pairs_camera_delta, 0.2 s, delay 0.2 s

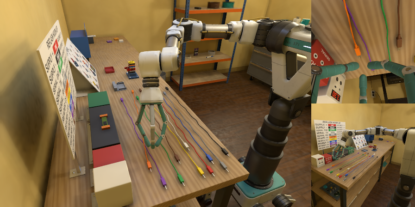R -10 146 671, 3 100 3, 89 -1 -46, 20, tips 0 -16 200, 14 8 199, -14 8 199. Base. Camera 567, 0 -85 -53

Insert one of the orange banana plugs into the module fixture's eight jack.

position x=-18 y=+54 z=+10 rotation rx=+0.0 ry=-9.6 rz=-5.6 grip=+1 thumb thumb_x=+0 thumb_y=+0 thumb_z=+0 index index_x=+0 index_y=+0 index_z=+1 middle middle_x=+0 middle_y=+0 middle_z=+1 | base forward=+0 left=+0 turn_left=+0.0
